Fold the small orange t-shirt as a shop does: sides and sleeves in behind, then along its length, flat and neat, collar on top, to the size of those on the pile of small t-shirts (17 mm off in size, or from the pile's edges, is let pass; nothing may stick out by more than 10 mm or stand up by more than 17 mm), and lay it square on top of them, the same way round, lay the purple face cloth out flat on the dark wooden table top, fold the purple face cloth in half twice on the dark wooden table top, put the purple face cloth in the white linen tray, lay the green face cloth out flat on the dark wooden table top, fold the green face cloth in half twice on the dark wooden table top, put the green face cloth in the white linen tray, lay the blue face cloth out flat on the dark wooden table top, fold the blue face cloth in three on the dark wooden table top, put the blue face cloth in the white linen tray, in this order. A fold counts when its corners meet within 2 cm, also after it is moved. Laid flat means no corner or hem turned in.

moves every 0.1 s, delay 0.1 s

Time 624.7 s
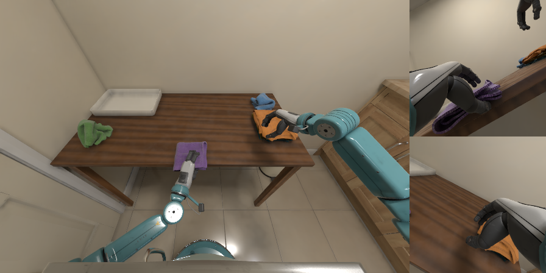C548 R564599346466593516501483599041t515519624i521575625m504575625e615582254 L492631329531555578500582443049t515485625i521422625m505421625e420610235 E500549

L500502498t500495500
L500502497t500495500i500507500m500506500
L500503497m500505500
L500503498t500494500i500507500m499507500
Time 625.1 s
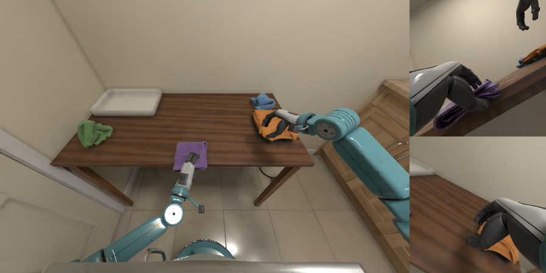C548 R564599346466593516501483599041t515519624i521575625m504575625e615582254 L492632328531555578500582443037t515479625i521428625m505428625e420610234 E500549

L500503498
L500502497t500493500i500507500m500507500
L500502497t500492500
Lt500495500i500505500m500506500
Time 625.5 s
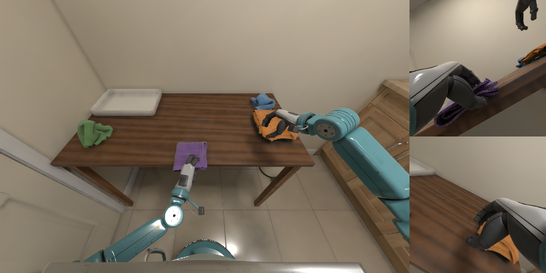C548 R564599346466593516501483599041t515519624i521575625m504575625e615582254 L492633327530555578500582443021t515472625i521436625m504435626e419610234 E500549

L500501499t500495500i500505500m500505500
Lt500495499i500504499m500503499
Lt501487496i500509497m500506497
Lt502480493i500514495m500509496
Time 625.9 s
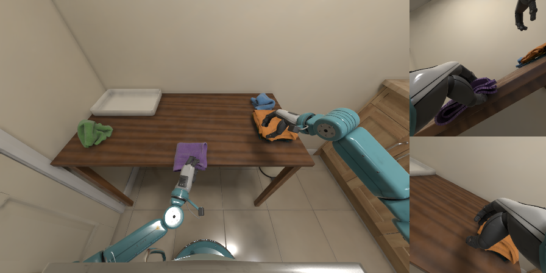C548 R564599346466593516501483599041t515519624i521575625m504575625e615582254 L492633326531554578500582443014t515467625i521439626m504438626e419610234 E500549

Lt502481493
Lt501483494
hold
Lm501508497
hold
Li498513495
hold
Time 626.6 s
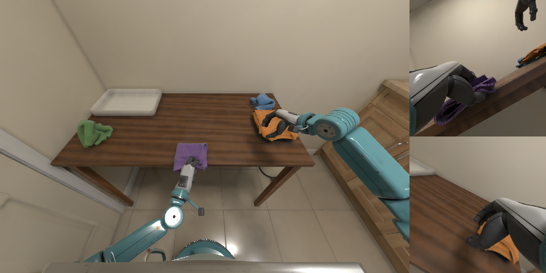C548 R564599346466593516501483599041t515519624i521575625m504575625e615582254 L492633326530554578500582443008t516463624i522441625m504440626e419610234 E500549

hold
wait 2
L500496502498500500500
L500489504
L499481507497501500500
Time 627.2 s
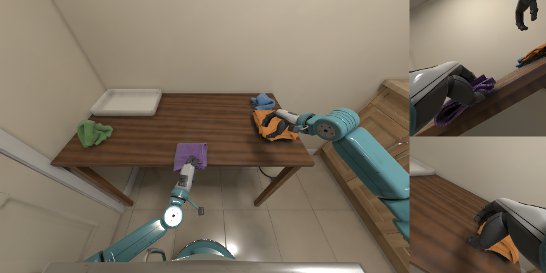C548 R564599346466593516501483599041t515519624i521575625m504575625e615582254 L492631327531556577500581441007t516462624i520441625m504441625e419610233 E500549

L498475510496501500500
L497472511496500500500
L497472512496499500500
L495473513497499500500
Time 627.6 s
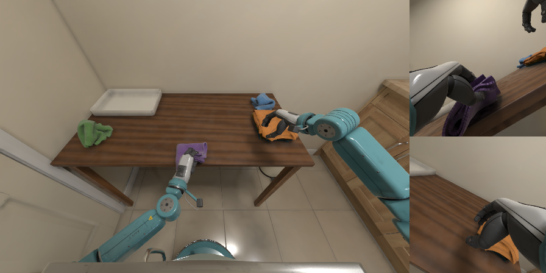C548 R564599346466593516501483599041t515519624i521575625m504575625e615582254 L491621331531560574500577437006t516463624i520441625m504442625e419610234 E500549

L493473514497499501500
L491475515497499501500e489494522
L490476515497499501500
L490477514497499501500
